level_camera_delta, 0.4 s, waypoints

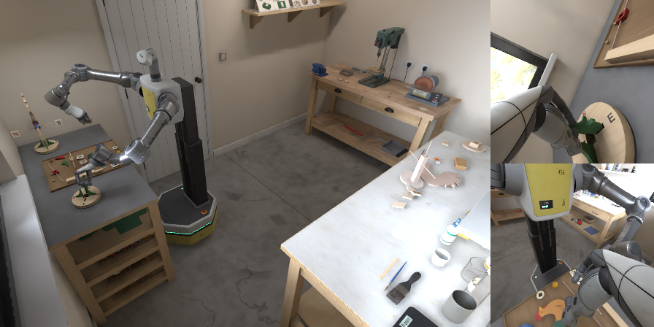R -1046 911 1710, -3 90 44, 93 19 -33, 16, tips 16 28 122, 17 74 124, 6 47 80, -11 43 71. L -959 1141 1318, -2 87 -49, 93 20 31, 0, tips 17 -36 122, 20 -57 124, 7 -48 68, -11 -46 61. Base. Camera 2081, 0 59 81, 100 0 0

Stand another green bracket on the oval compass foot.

R501500499t500500500i500500500m500500500r500500500 L503500500498500510499t498494499i501506497m500500500r500499499 B500500500
